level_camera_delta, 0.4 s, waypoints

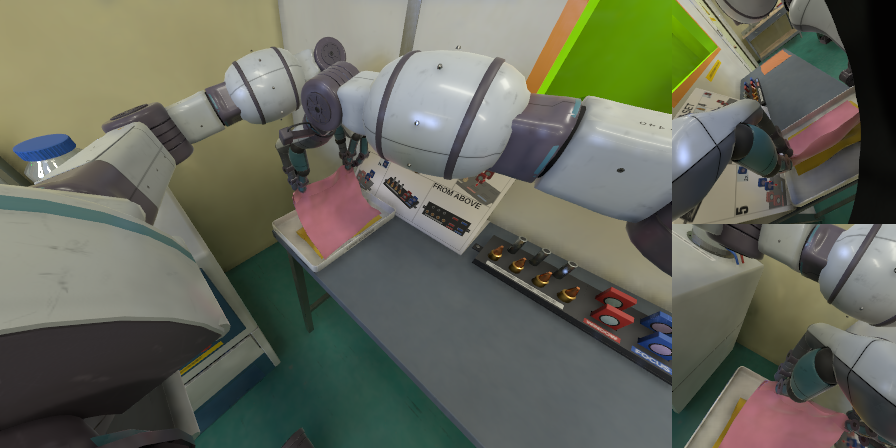R -96 334 483, 0 100 0, -66 0 76, 0, tips 21 46 154, 30 63 155, 5 60 155. L 38 336 595, 0 100 1, -66 -1 75, 0, tips 21 -46 154, 30 -64 155, 5 -63 156. Base. Head 48 45. Camera 485, 0 71 71, 100 0 0

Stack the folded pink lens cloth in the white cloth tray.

R516547482500500500500t501511497i499492497m500498499 L517547481500500500500t502486496i499510496m501504498 B500500500
